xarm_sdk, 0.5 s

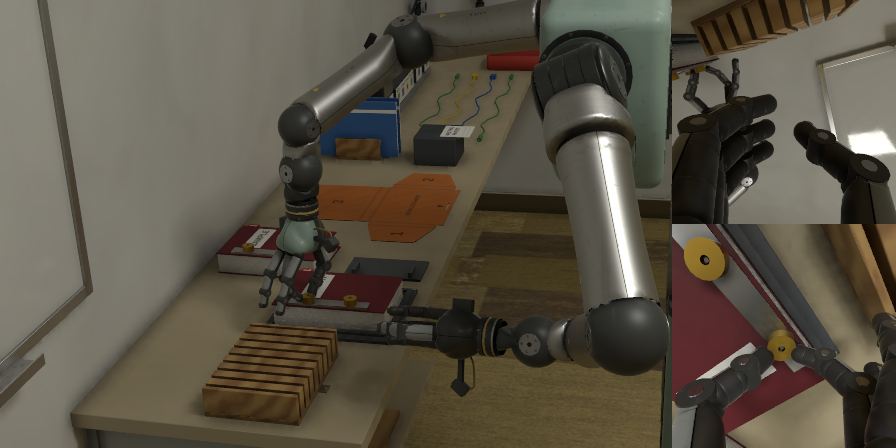R 578 -28 74, 3 6 -100, 52 85 6, 13, tips 0 -18 143, 23 77 145, 0 13 145, -23 78 145. L 357 200 138, 98 -18 -7, 19 91 37, 15, tips 0 18 144, 23 -15 146, 0 -15 146, -23 -15 146. Base. Camera -31 1720 956, 27 -89 -38, -96 -27 -6
right.set_servo_cartesian([577.6, -28.1, 74.1, 176.4, -0.3, 148.7])
right.set_gripper_position(90)
right.move_thumb(0.0, -17.6, 142.9)
right.move_index(23.0, 77.5, 145.4)
right.move_middle(0.0, 13.5, 144.8)
right.move_ring(-23.0, 78.2, 144.5)
left.set_servo_cartesian([357.0, 199.7, 138.1, 100.5, 68.0, 89.3])
left.set_gripper_position(101)
left.move_thumb(0.0, 17.5, 144.4)
left.move_index(23.0, -15.0, 146.0)
left.move_middle(0.0, -15.2, 146.3)
left.move_ring(-23.0, -15.3, 146.3)
base.move(0.0, 0.0, 0.0)

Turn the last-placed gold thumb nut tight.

right.set_servo_cartesian([573.4, -25.4, 73.9, 176.3, -0.6, 152.4])
right.set_gripper_position(123)
right.move_thumb(0.0, -19.6, 142.4)
right.move_index(23.0, 79.4, 144.4)
right.move_middle(0.0, 16.8, 145.1)
right.move_ring(-23.0, 80.2, 143.5)
left.set_servo_cartesian([356.4, 200.2, 138.2, 100.6, 68.1, 89.3])
left.move_thumb(0.0, 17.6, 144.2)
left.move_index(23.0, -15.8, 146.1)
left.move_middle(0.0, -15.1, 146.2)
left.move_ring(-23.0, -15.5, 145.9)
base.move(0.1, -0.1, 0.0)
